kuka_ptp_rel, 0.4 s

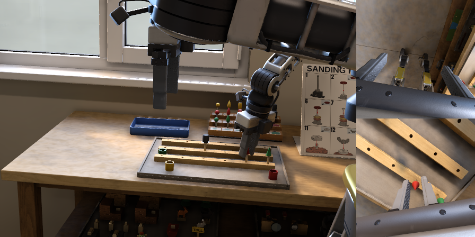R joints 38 94 -84 132 -137 55 -83, 245 -387 57, 15 -13 -98, -65 -76 0, 23. L joints 101 27 -86 104 -79 96 -102, 399 64 314, 0 0 -100, 0 -100 0, 110. Torso joints 461. Base. Camera 259 846 502, 14 -95 -28, -99 -16 4

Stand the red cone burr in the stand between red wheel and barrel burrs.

R: PTP_REL {A1 0.28, A2 0.69, A3 0.45, A4 0.68, A5 0.79, A6 0.35, A7 -0.46}
R: GRIP(7.7)
